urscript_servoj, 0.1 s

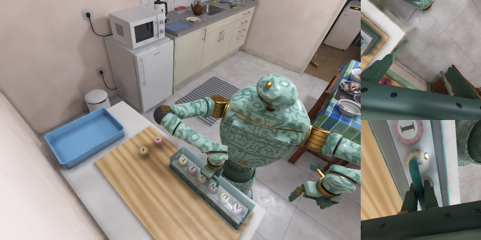R joints 118 43 -101 128 128 -99 44, 403 -150 934, 2 0 -100, -94 34 -1, 14. L joints 138 60 -105 130 150 -112 116, 380 243 1023, 0 0 -100, -21 98 0, 110. Torso joints 237. Base. Camera 860 -144 1770, -64 -25 -72, -41 91 5
servoj([2.0515, 0.7434, -1.7600, 2.2286, 2.2356, -1.7329, 0.7672]) # right
rq_move(223) # right
servoj([2.4074, 1.0520, -1.8322, 2.2703, 2.6153, -1.9501, 2.0264]) # left
rq_move(0) # left
set_torso([0.237])
set_base([0.000, 0.000, 0.0000])

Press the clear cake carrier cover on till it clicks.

servoj([2.0239, 0.7409, -1.7717, 2.2256, 2.2087, -1.7226, 0.7635]) # right
rq_move(255) # right
servoj([2.4090, 1.0492, -1.8318, 2.2660, 2.6186, -1.9520, 2.0259]) # left
set_torso([0.236])
set_base([0.000, 0.000, 0.0004])
